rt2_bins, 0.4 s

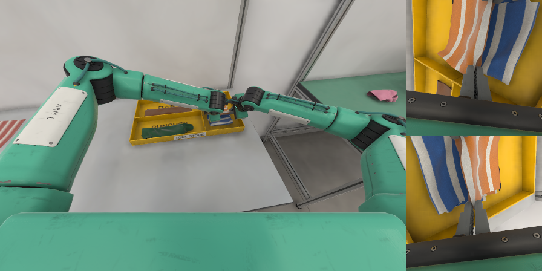R 680 -154 860, 55 19 -81, 81 13 58, 5. L 663 -46 859, 58 0 -81, -80 -15 -57, 2. Base. Head 0 52. Camera 131 -1 1356, 61 0 -79, 0 -100 0

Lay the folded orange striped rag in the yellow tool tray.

0 118 128 118 129 118 128 239 119 128 118 130 119 128 254 128 128 128 128 128
